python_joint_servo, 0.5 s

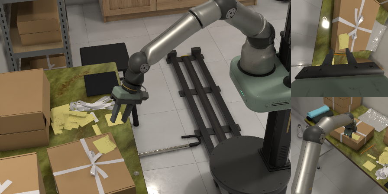R joints -38 44 -18 73 18 39 82, 689 323 937, 40 18 -90, 82 36 44, 40. Torso joints 461. Base. Camera 806 1643 2069, -13 -78 -62, -98 18 -3
arm.servo_j([-0.655, 0.776, -0.319, 1.274, 0.312, 0.681, 1.433])
arm.gripper.move(0.040)
torso.move(0.461)
base.move(0.000, 0.000, 0.000)

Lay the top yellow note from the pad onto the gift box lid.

arm.servo_j([-0.674, 0.702, -0.336, 1.311, 0.295, 0.722, 1.441])
